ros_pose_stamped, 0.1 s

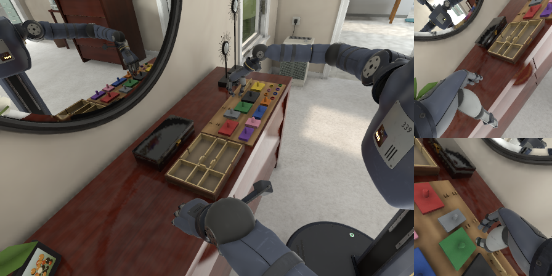R 530 -545 866, 1 1 -100, 100 10 1, 18, tips 15 30 125, 24 63 126, 7 63 125, -10 40 66, -22 39 59. L 539 225 951, 0 0 -100, -77 64 0, 96, tips 15 12 123, 21 -106 124, 4 -106 125, -13 -107 122, -28 -104 102. Base. Camera 443 475 1461, 19 -73 -65, -98 -18 -9
right_pose: {position: {x: 0.5304, y: -0.5452, z: 0.8658}, orientation: {x: -0.671, y: -0.741, z: -0.009, w: 0.001}}
right_gripper: {position: 0.0176}
right_thumb: {thumb_x: 0.0148, thumb_y: 0.0305, thumb_z: 0.1249}
right_index: {index_x: 0.0235, index_y: 0.0631, index_z: 0.1257}
right_middle: {middle_x: 0.0066, middle_y: 0.0631, middle_z: 0.1254}
right_ring: {ring_x: -0.0096, ring_y: 0.0404, ring_z: 0.0659}
right_little: {little_x: -0.0217, little_y: 0.0389, little_z: 0.0592}
left_pose: {position: {x: 0.5388, y: 0.2255, z: 0.9511}, orientation: {x: -0.425, y: 0.905, z: 0.001, w: 0.001}}
left_gripper: {position: 0.0960}
left_thumb: {thumb_x: 0.0150, thumb_y: 0.0120, thumb_z: 0.1231}
left_index: {index_x: 0.0211, index_y: -0.1057, index_z: 0.1242}
left_middle: {middle_x: 0.0040, middle_y: -0.1062, middle_z: 0.1253}
left_ring: {ring_x: -0.0126, ring_y: -0.1069, ring_z: 0.1215}
left_little: {little_x: -0.0282, little_y: -0.1044, little_z: 0.1022}
base: {forward: 0.0000, left: 0.0000, turn_left: 0.000}

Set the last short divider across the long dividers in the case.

right_pose: {position: {x: 0.5199, y: -0.5992, z: 0.8646}, orientation: {x: -0.718, y: -0.696, z: -0.005, w: 0.000}}
right_gripper: {position: 0.0181}
right_thumb: {thumb_x: 0.0148, thumb_y: 0.0296, thumb_z: 0.1249}
right_index: {index_x: 0.0235, index_y: 0.0632, index_z: 0.1257}
right_middle: {middle_x: 0.0066, middle_y: 0.0637, middle_z: 0.1254}
right_ring: {ring_x: -0.0097, ring_y: 0.0405, ring_z: 0.0660}
right_little: {little_x: -0.0215, little_y: 0.0388, little_z: 0.0592}
left_pose: {position: {x: 0.5389, y: 0.2255, z: 0.9512}, orientation: {x: -0.425, y: 0.905, z: 0.001, w: 0.001}}
